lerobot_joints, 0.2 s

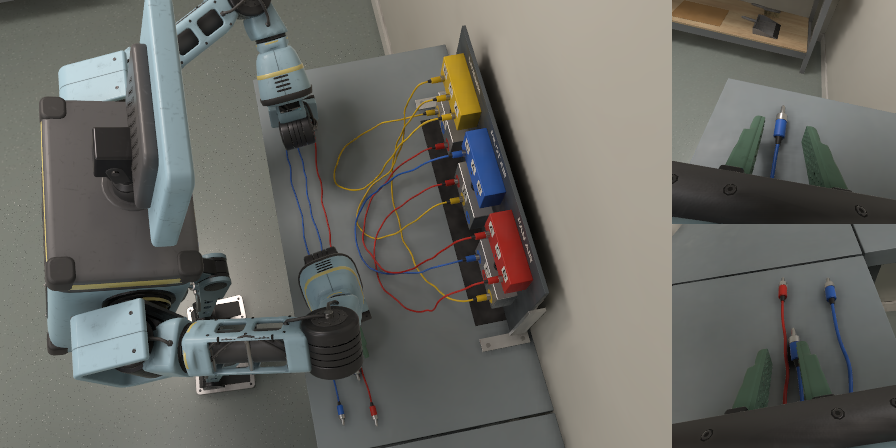R joints 125 15 -140 113 79 -97 -3, 420 -280 32, 16 -80 -58, -98 -18 -1, 27. L joints 120 38 -135 118 69 -107 -6, 383 377 31, 0 82 -57, 100 -1 -1, 40. Torso joints 445. Base. Camera 375 -564 1553, 3 36 -93, 98 -18 -3
{"right_j1.pos": 125.3, "right_j2.pos": 14.7, "right_j3.pos": -140.4, "right_j4.pos": 112.8, "right_j5.pos": 78.6, "right_j6.pos": -96.5, "right_j7.pos": -3.1, "right_grip.pos": 25, "left_j1.pos": 119.5, "left_j2.pos": 37.9, "left_j3.pos": -134.6, "left_j4.pos": 118.3, "left_j5.pos": 68.9, "left_j6.pos": -107.0, "left_j7.pos": -6.1, "left_grip.pos": 37, "t1.pos": 444.6, "forward.pos": 0.0, "left.pos": 0.0, "turn_left.pos": 0.0}

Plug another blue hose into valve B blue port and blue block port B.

{"right_j1.pos": 123.7, "right_j2.pos": 17.6, "right_j3.pos": -139.8, "right_j4.pos": 111.9, "right_j5.pos": 75.7, "right_j6.pos": -97.3, "right_j7.pos": -5.2, "right_grip.pos": 16, "left_j1.pos": 119.5, "left_j2.pos": 39.4, "left_j3.pos": -136.1, "left_j4.pos": 117.7, "left_j5.pos": 66.7, "left_j6.pos": -105.6, "left_j7.pos": -7.3, "left_grip.pos": 37, "t1.pos": 443.8, "forward.pos": -0.1, "left.pos": 0.0, "turn_left.pos": 0.0}
